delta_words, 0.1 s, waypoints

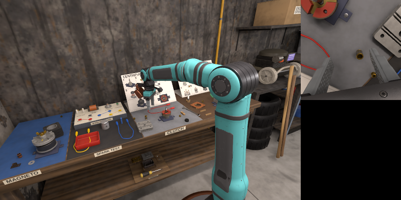R -28 480 944, 1 100 0, -37 0 -93, 62. Base. Camera 583, -3 42 91, 100 6 0

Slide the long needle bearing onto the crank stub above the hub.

R left 41 down 35 away 1 cw 6 B500501500
